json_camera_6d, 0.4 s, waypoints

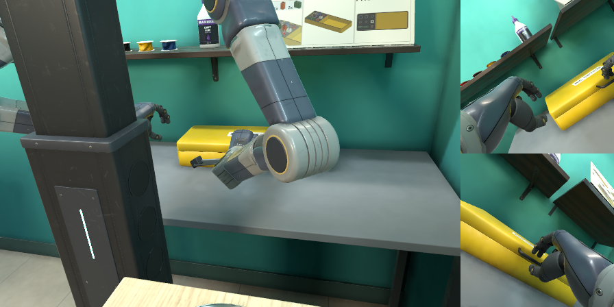R 41 -9 1024, 22 29 93, 10 -96 27, 23, tips 15 28 124, 24 65 125, 6 66 125, -10 41 66, -21 39 59. L -204 -75 991, 37 42 83, -24 91 -35, 39, tips 15 -20 124, 24 -74 126, 6 -74 125, -10 -40 66, -21 -39 59. Base. Camera 480, -6 -92 -39
{"right": {"position": [0.041, -0.009, 1.024], "rotation": [-0.971, -0.036, 0.237, 0.101, -0.958, 0.269], "gripper": 0.023, "thumb": [0.015, 0.028, 0.124], "index": [0.024, 0.065, 0.125], "middle": [0.006, 0.066, 0.125], "ring": [-0.010, 0.041, 0.066], "little": [-0.021, 0.039, 0.059]}, "left": {"position": [-0.204, -0.075, 0.991], "rotation": [0.898, 0.066, -0.434, -0.237, 0.906, -0.352], "gripper": 0.039, "thumb": [0.015, -0.020, 0.124], "index": [0.024, -0.074, 0.126], "middle": [0.006, -0.074, 0.125], "ring": [-0.010, -0.040, 0.066], "little": [-0.021, -0.039, 0.059]}, "base": [0.000, 0.000, 0.000]}

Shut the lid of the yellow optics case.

{"right": {"position": [0.046, -0.018, 0.994], "rotation": [-0.973, -0.036, 0.228, 0.102, -0.954, 0.283], "gripper": 0.036, "thumb": [0.015, 0.020, 0.124], "index": [0.024, 0.073, 0.125], "middle": [0.006, 0.074, 0.125], "ring": [-0.010, 0.041, 0.066], "little": [-0.021, 0.040, 0.059]}, "left": {"position": [-0.204, -0.075, 0.991], "rotation": [0.898, 0.066, -0.434, -0.237, 0.906, -0.352], "gripper": 0.047, "thumb": [0.015, -0.015, 0.124], "index": [0.024, -0.078, 0.126], "middle": [0.006, -0.078, 0.125], "ring": [-0.010, -0.040, 0.066], "little": [-0.021, -0.039, 0.059]}, "base": [0.000, 0.000, 0.000]}
